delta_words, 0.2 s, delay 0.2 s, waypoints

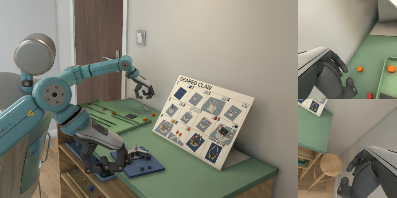R -80 367 583, 0 100 0, 99 0 14, 8, tips 18 30 107, 18 63 108, 6 43 74. L -4 483 1522, -1 100 -3, -97 -2 -23, 7, tips 17 -31 106, 18 -63 108, 6 -43 74. Base. Camera 574, 1 30 95, 100 -5 0

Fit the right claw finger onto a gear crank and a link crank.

R right 0 tipaway 0 open 1t500499500i500500500m500500499 L right 7 down 6 away 96 ccw 1 open 1t500500500i500500500m500499500 B500500500
